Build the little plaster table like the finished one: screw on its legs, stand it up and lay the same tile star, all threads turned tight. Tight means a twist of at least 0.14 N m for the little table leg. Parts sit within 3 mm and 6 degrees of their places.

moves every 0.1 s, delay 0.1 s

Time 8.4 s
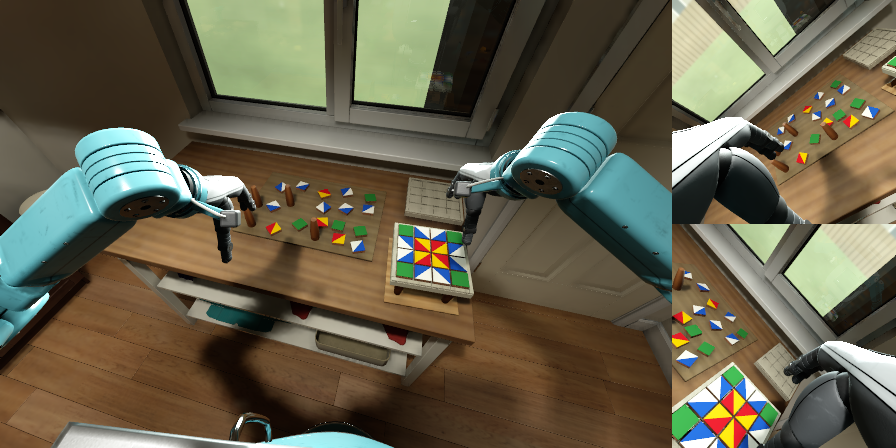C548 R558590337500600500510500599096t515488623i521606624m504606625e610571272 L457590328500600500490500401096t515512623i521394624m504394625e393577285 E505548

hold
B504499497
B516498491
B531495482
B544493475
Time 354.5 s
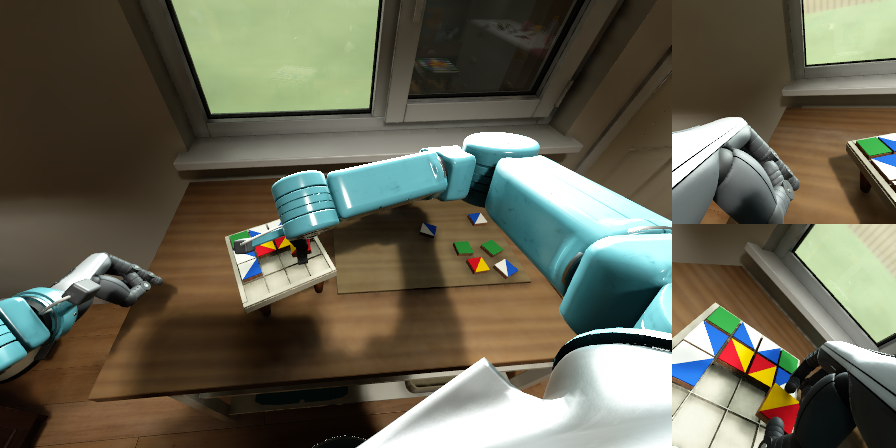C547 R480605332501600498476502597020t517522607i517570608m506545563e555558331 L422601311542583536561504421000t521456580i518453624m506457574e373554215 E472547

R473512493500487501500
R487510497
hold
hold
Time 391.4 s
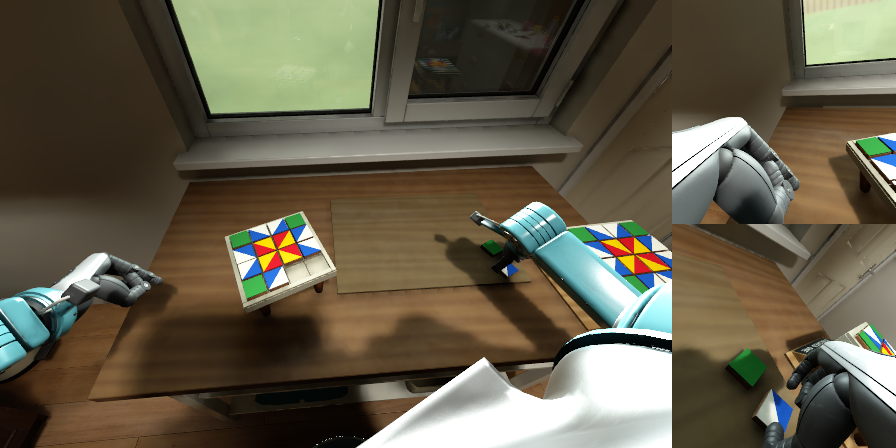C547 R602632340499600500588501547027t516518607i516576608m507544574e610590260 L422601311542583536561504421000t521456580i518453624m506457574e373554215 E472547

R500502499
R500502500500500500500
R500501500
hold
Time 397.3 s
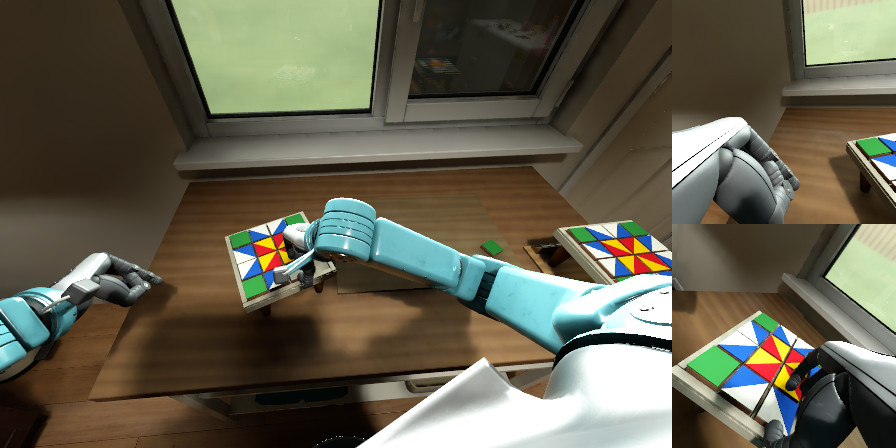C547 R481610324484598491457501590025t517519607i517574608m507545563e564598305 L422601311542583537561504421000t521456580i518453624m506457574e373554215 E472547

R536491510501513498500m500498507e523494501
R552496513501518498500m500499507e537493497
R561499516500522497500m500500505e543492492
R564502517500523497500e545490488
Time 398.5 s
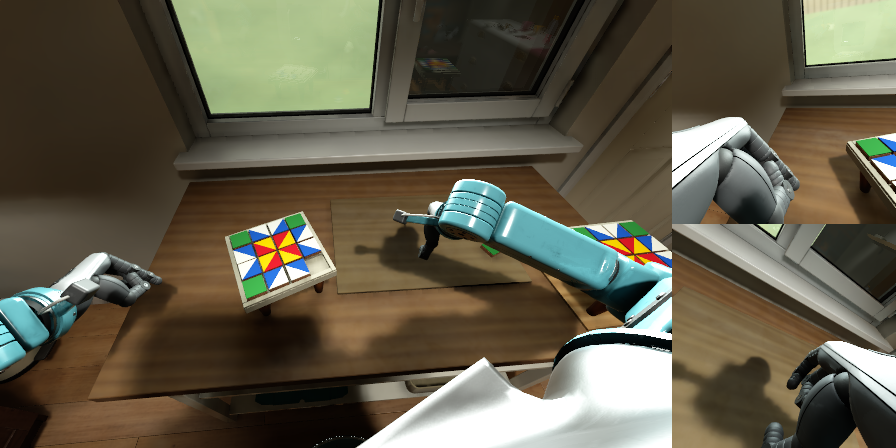C547 R551613342492600501542502591028t516517607i516576608m507544574e608582288 L422600311542583537561504421000t521456580i518453624m506457574e373554215 E472547

R561517517499523497500e514492480
R562519517499523497500e508498483
R561522517498524497500e503503487
R559524516498523498500e500505492
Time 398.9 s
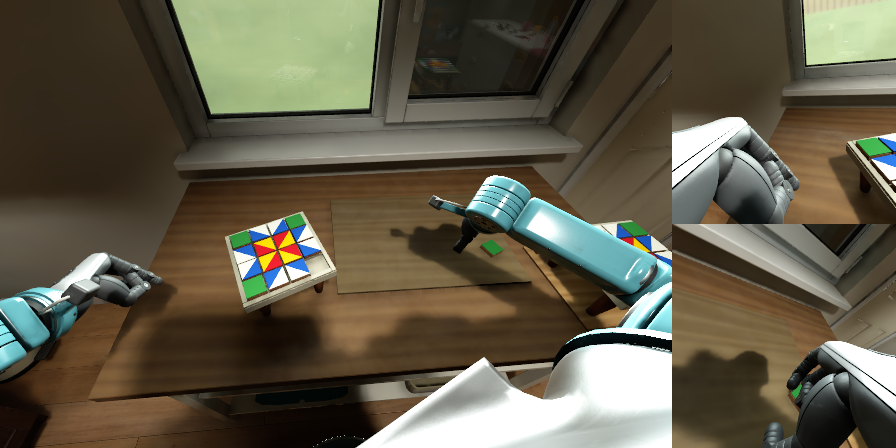C547 R578621349496600501570502572028t516517607i516576608m507544574e615578280 L422601311542583537561504421000t521456580i518453624m506457574e373554215 E472547

R556525515498522498500e498505497
R544526512498517498500e496506501
R529523508499512498500e495506502
R514515504500506499500
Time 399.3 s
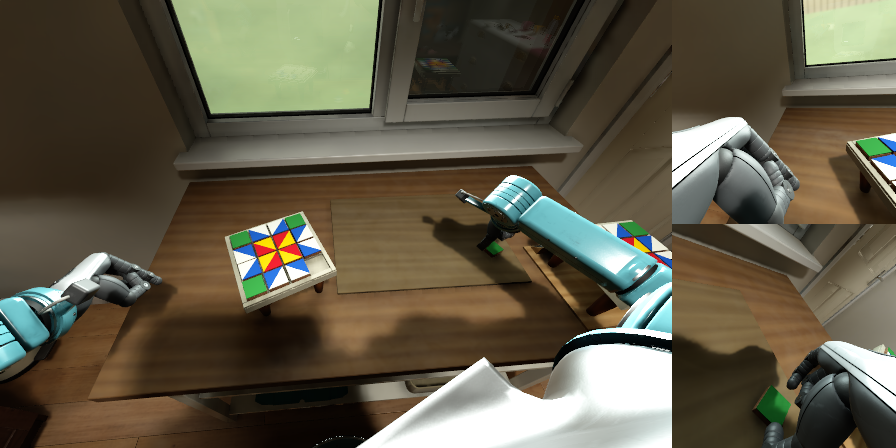C547 R599631354498600499587503549028t516517607i516576608m507544574e614580278 L422600311542583537561504421000t521456580i518453624m506457574e373554215 E472547

hold
hold
R499500500500500500500
hold
R500503500
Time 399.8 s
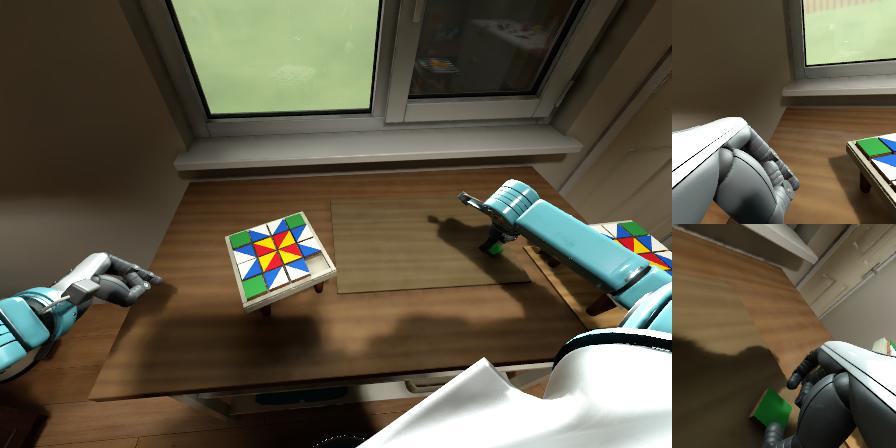C547 R601633355498600499589502546028t516517607i516576608m507544574e613581278 L422601311542583537561504421000t521456580i518453624m506457574e373554215 E472547

R499507500
R499509500
R499508500500501500500
R500506499t501506500i501495500
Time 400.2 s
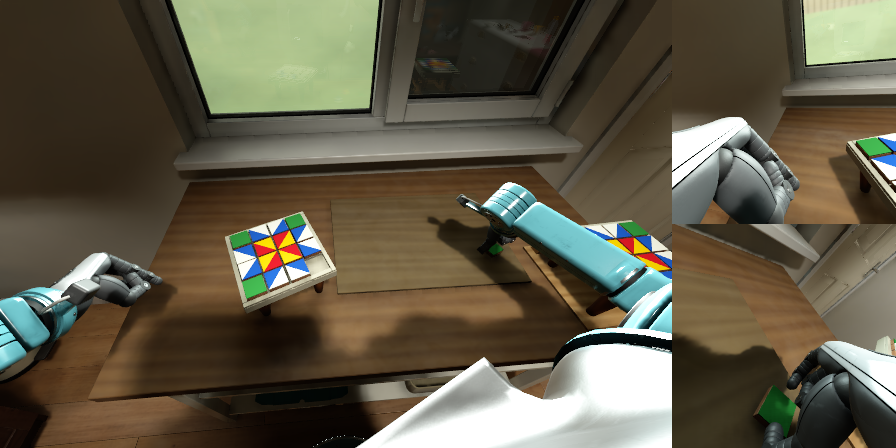C547 R601635355498600499589502546028t516517607i516576608m507544574e613582278 L422601311542583537561504421000t521456580i518453624m506457574e373554215 E472547

hold
Ri501495500
R500500500t500502499i500495500
Rt500497499i500499499
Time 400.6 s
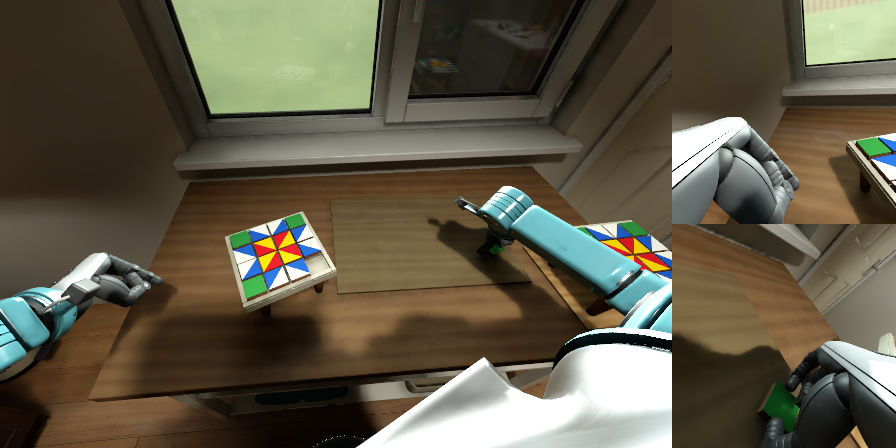C547 R601637355498600499589502545021t517522607i517572608m507544574e612583278 L422601311542583537561504421000t521456580i518453624m506457574e373554215 E472547

Rt500500499i500497499m500500499
R496494499500498500500m500500497
R489482497500495500500t500503499i500496499
R475473494500489499500t500504499i501495499m500500497
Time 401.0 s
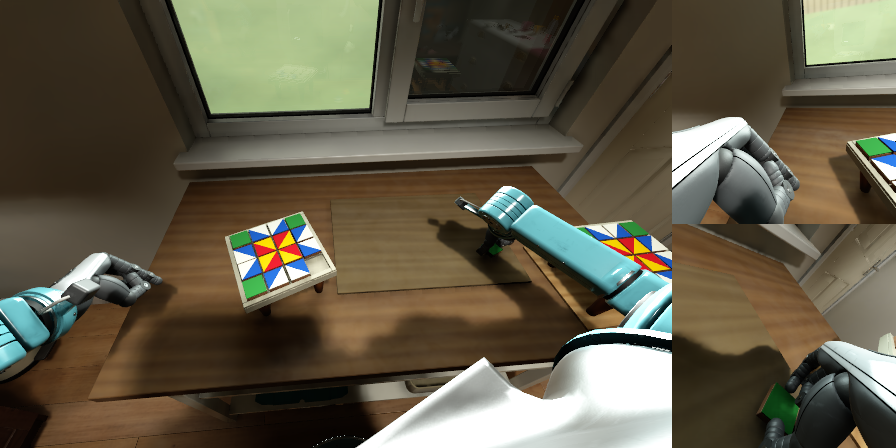C547 R600636355498600499589502546021t517521606i517570607m507544573e612583278 L422601311542583537561504421000t521456580i518453624m506457574e373554215 E472547

R458470490500482500500t500504499i501494498m500500497e506489504
R447471487500477500500t500505499i501493498m500500497e504489508
R443474485499476500500t500506498m500500497e501492512
R442477485499476500500m500500497e496495517
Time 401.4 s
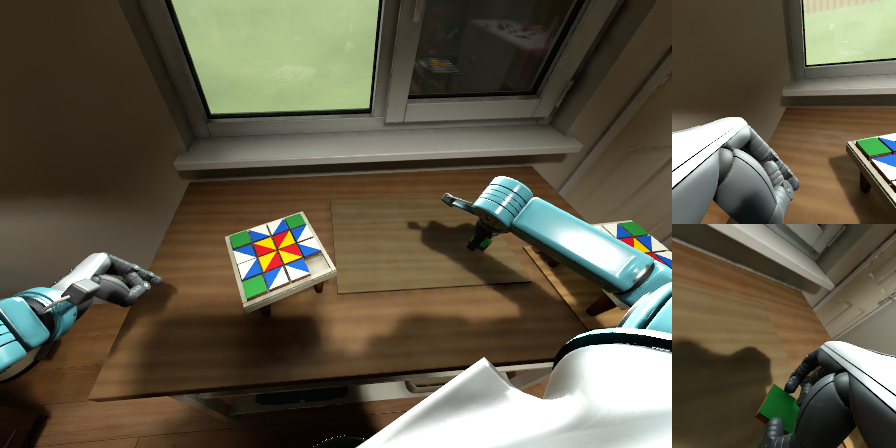C547 R585624351499600499576501566020t517522607i517570608m507544569e614579280 L422601311542583537561504421000t521456580i518453624m506457574e373554215 E472547

R441479486500475501500e491497521
R440481485500475501500i501493497m500500497
R439483485499475501500
R438484485499476501500
